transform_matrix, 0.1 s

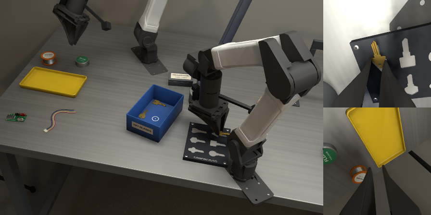R 338 -299 141, 48 -1 -88, 70 61 37, 16. L 45 158 29, -8 0 -100, 90 44 -7, 18. Camera 589 763 796, -37 -66 -66, -89 45 5
right matrix: -0.531 0.698 0.480 0.338 0.791 0.612 -0.013 -0.299 -0.303 0.373 -0.877 0.141; gripper: 0.016
left matrix: -0.439 0.895 -0.081 0.045 0.898 0.440 0.001 0.158 0.036 -0.073 -0.997 0.029; gripper: 0.018

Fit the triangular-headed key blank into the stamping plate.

right matrix: -0.532 0.699 0.478 0.338 0.791 0.612 -0.013 -0.299 -0.302 0.371 -0.878 0.141
left matrix: -0.439 0.895 -0.081 0.045 0.898 0.440 -0.004 0.155 0.033 -0.075 -0.997 0.028; gripper: 0.015
